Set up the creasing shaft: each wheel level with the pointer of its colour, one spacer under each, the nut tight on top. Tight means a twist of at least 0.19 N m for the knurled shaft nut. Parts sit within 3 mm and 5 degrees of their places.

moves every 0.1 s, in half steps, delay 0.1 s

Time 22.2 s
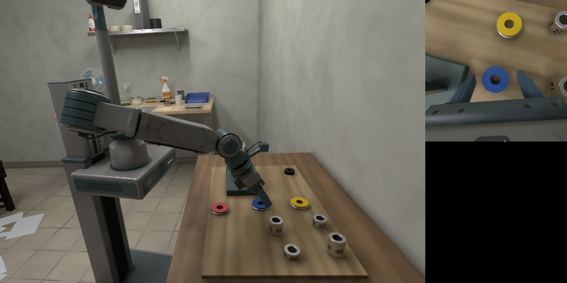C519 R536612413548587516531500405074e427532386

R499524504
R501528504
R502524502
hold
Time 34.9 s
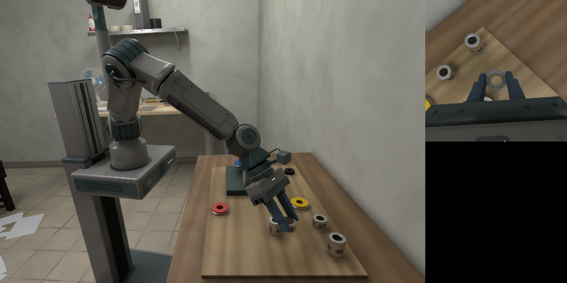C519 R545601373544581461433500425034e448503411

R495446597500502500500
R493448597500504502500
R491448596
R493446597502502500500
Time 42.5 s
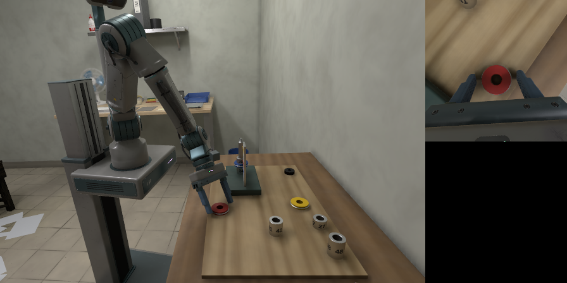C519 R503617409533586460422500437073e443490423

hold
R500500500500500500460
R500500500500500500460
R500500500500500500460
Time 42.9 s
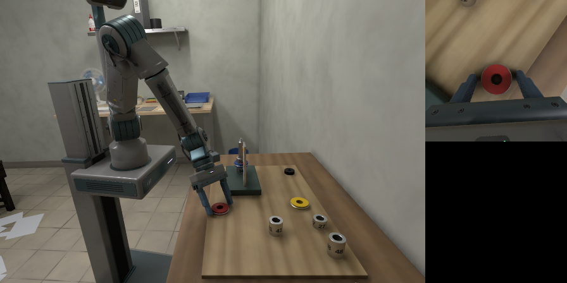C519 R503618409533586460422500437059e443490423

R500500500500498500490
R500500500500500500490
R500500500500500500490
hold
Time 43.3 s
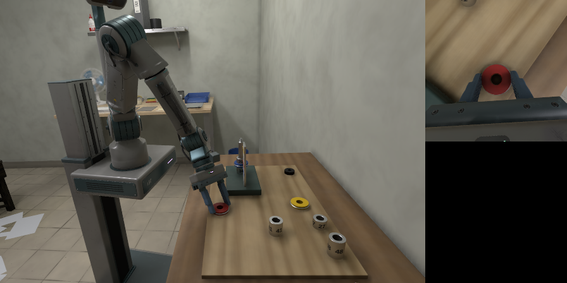C519 R503618409533586460422500437051e443490423

hold
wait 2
R500488500
R500474502
R502450511
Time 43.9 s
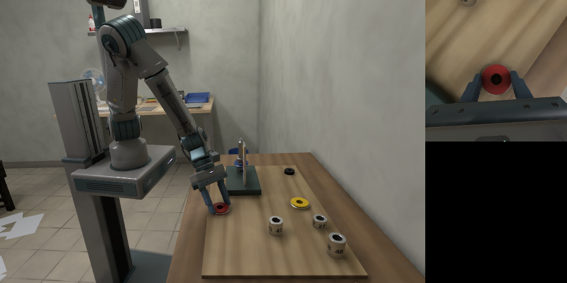C519 R503616409533586460422500437051e442488425

R505432524500498500500
R508426547
R512428566500496500500
R516432575
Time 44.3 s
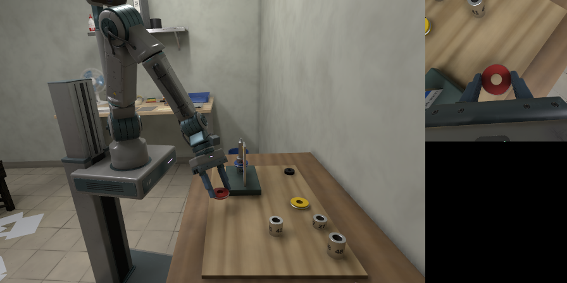C519 R504604414533586460423500436051e438479439

R515434579
R515436579500498502500
R515436579
R515438579502498500500
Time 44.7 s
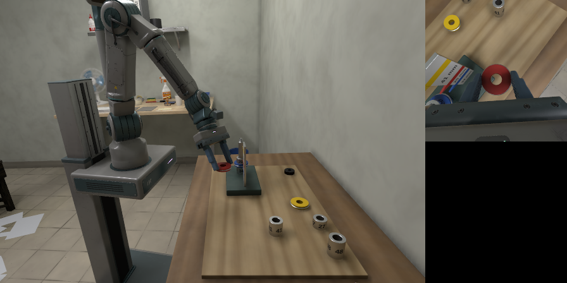C519 R508590431534585460424500435051e431472458

R518438578502498500500
R530446578502496500500
R544458577
R557476566500498500500e536508465
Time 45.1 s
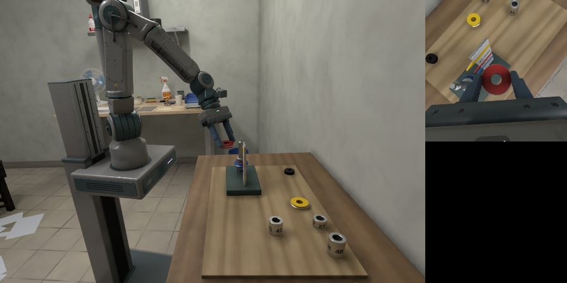C519 R512577448534586461426500433051e425469471

R562492551500498500500
R551500530
R533504518
R514502509
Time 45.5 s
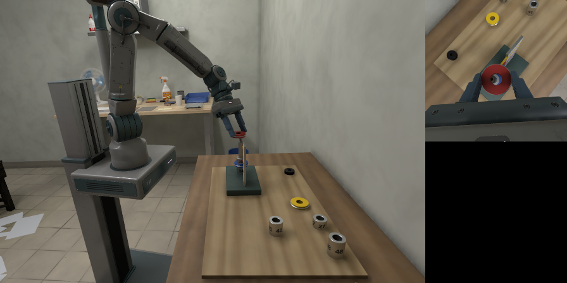C519 R524574459534586462427499432051e434472462

R504500501500500498500
hold
R498500500
R500502500
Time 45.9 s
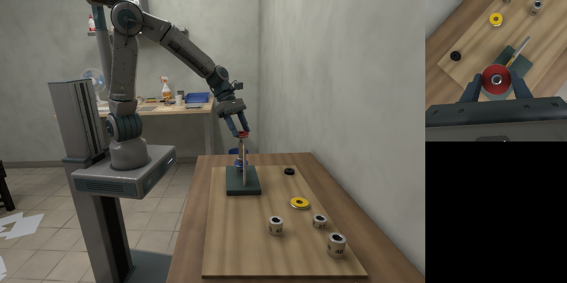C519 R526574460535586462426500432051e436473461

R500508502
R498516502
R498522502
R500526502
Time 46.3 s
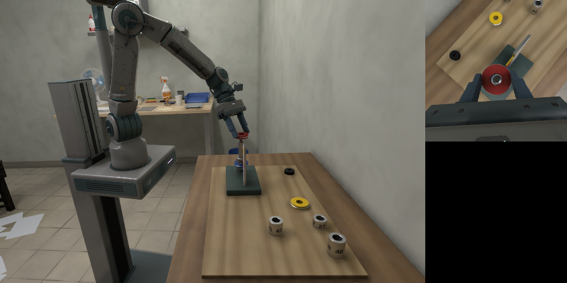C519 R525576460535586462426500432051e438473461

R500526500
R500528500
R500540500
R500552500
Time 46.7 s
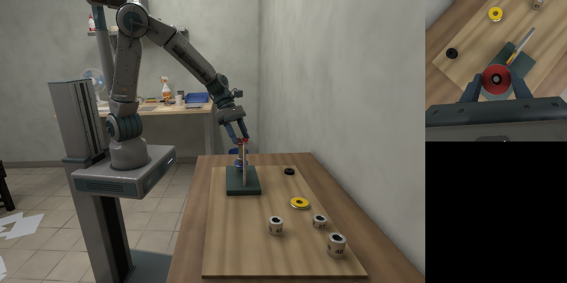C519 R525582460535586462426500432051e442475458

R500556500
R500552500
R500538500
R500522500
